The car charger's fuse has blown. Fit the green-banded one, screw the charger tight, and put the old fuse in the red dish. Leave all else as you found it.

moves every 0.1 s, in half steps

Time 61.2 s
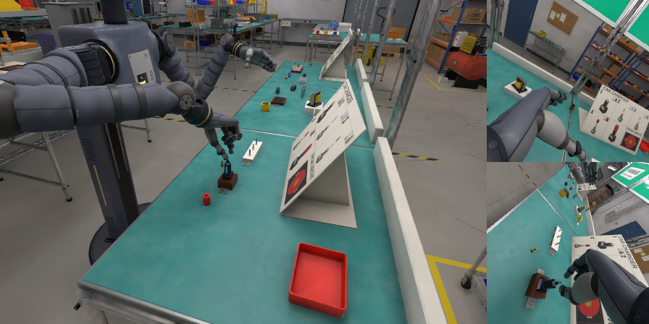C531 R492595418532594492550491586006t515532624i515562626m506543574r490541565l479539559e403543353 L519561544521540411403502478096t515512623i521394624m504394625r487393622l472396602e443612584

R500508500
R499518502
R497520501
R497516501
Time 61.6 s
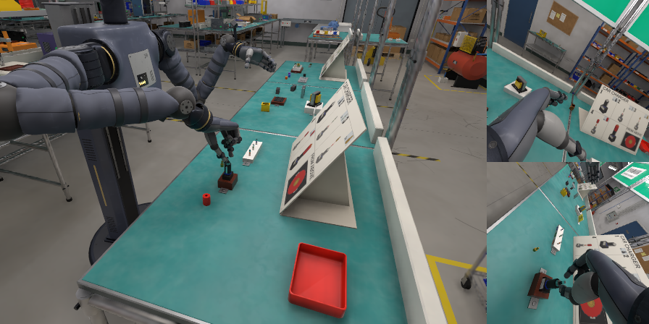C531 R492598418532594491550491586006t515532624i515562626m506543574r490541565l479539559e403543353 L519561544521540411403502478096t515512623i521394624m504394625r487393622l472396602e443612584

hold
R500502500
hold
Rt500505500i501494500
hold
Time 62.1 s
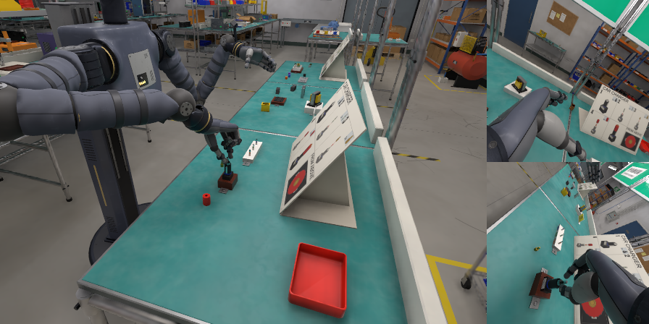C531 R492599418532594492550491586005t515533624i516561626m506543574r490541565l479539559e403544353 L519561544521540411403502478096t515512623i521394624m504394625r487393622l472396602e443612584

Rt500505500i501493500
Rt500505500i500494500
Rt500505500i500494500
Rt500503499i500496498
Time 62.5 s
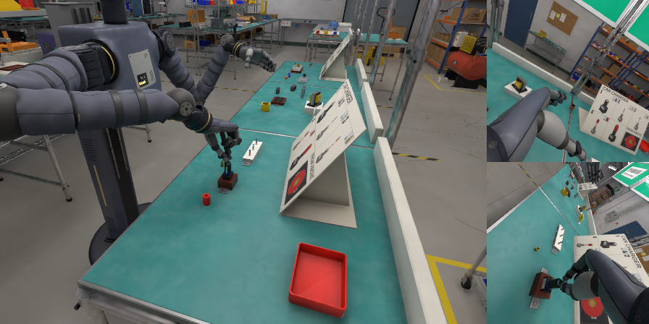C531 R492599418532594491550491586000t515537625i516555626m506543574r490541565l479539559e403544353 L519561544521540411403502478096t515512623i521394624m504394625r487393622l472396602e443612584

Rt501506497i502492496m500500498r500500498l500500498
Rt501507497i501494497m500500497r500500497
R500492500t501508497m500500497l501500497
R500476500t501507498m500500497r500500497
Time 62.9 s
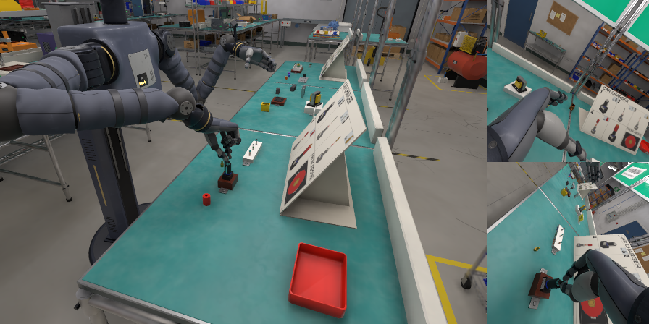C531 R492598418532594492550491586000t515537624i516554625m506543571r490541563l479539557e403543353 L519561544521540411403502478096t515512623i521394624m504394625r487393622l472396602e443612584

R504462495500504500500m500500497r500500497l501501498e499484502
R509456484500508500500m500500497l500500498
R523462462498512499500m500500497r499501498l500500498
R540482432498518499500
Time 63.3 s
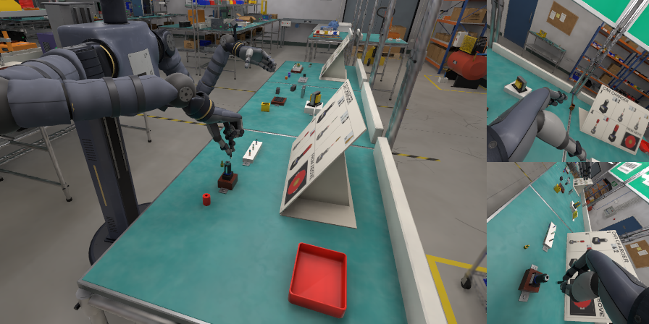C531 R494590414532594489554491583000t515537624i516554625m506544568r490541560l479540554e402541353 L519561544521539411403502478096t515512623i521394624m504394625r487393622l472396602e443612584

R553496412498520499500m500501498r499501498l500501499
R556500407498522499500
R558500407498522499500
R555500408498522499500
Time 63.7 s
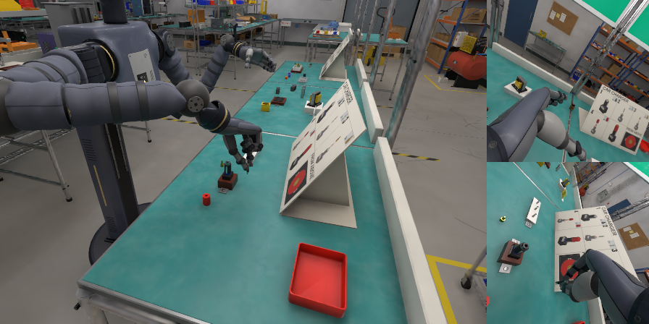C531 R508589392530594483568492573000t515537624i516554625m506545566r490542558l478541553e404541353 L519561544521540411403502478096t515512623i521394624m504394625r487393622l472396602e443612584

R555500408496520498500
R556500407496520498500e528490506
R558500407497522497500e534494506
R558498407497522497500e538500508
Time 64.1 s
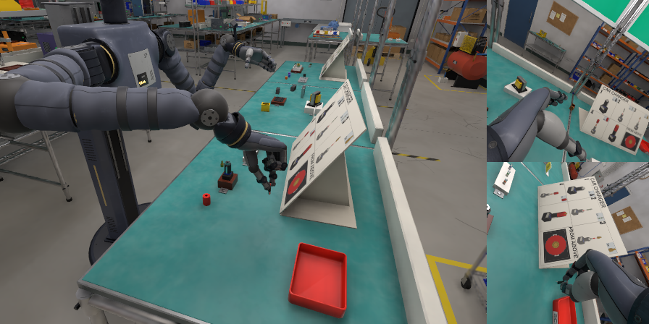C531 R520589372528593477579492561000t515537624i516554625m506545566r490542558l478541553e410540354 L519561544521540411403502478096t515512623i521394624m504394625r487393622l472396602e443612584

R555500408498522499500e544502510
R555500408496522498500e545496513
R557502409496522498500
R558502407497522497500
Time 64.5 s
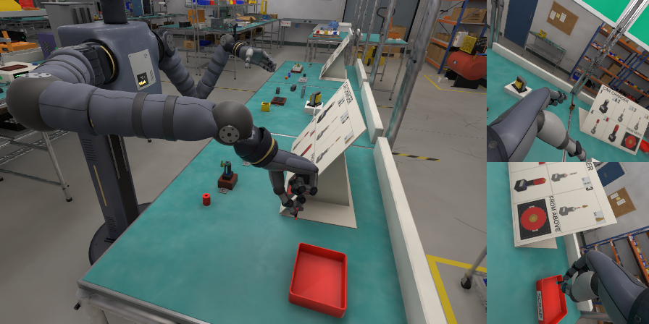C531 R532589352524593472587492548000t515537624i516554625m506545566r490542558l478541553e420540357 L519561544521540411403502478096t515512623i521394624m504394625r487393622l472396602e443612584

R552520416497522497500
R543552431496522498500
R529568454496520498500
R518564473496516498500
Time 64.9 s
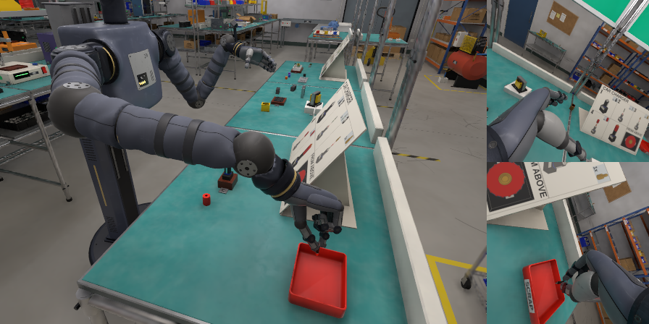C531 R539598339521592468593492536000t515537624i516554625m506545566r490542558l478541553e431545362 L519561544521540411403502478096t515512623i521394624m504394625r487393622l472396602e443612584

R507544488498510499500
R502520496
hold
hold
hold
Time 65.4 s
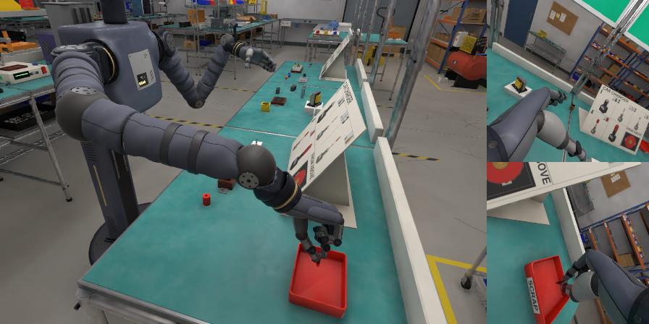C531 R540604338520592466594492532000t515537624i516554625m506545566r490542558l478541553e433548363 L519561544521540411403502478096t515512623i521394624m504394625r487393622l472396602e443612584

R503522497491500496500
R505542493485500495500e503504503
R504546495486500496500e505508504
R503532497491500496500
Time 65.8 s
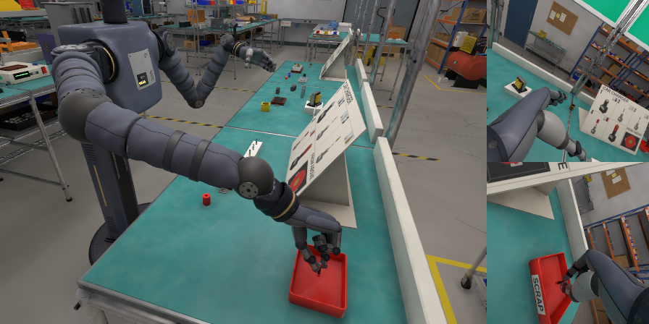C531 R541609337521589460594492532000t515537624i516554625m506545566r490542558l478541553e434549363 L519561544521540411403502478096t515512623i521394624m504394625r487393622l472396602e443612584

R498524504494500498500
R496512509
R494510515
R495508517t501505499i501496499
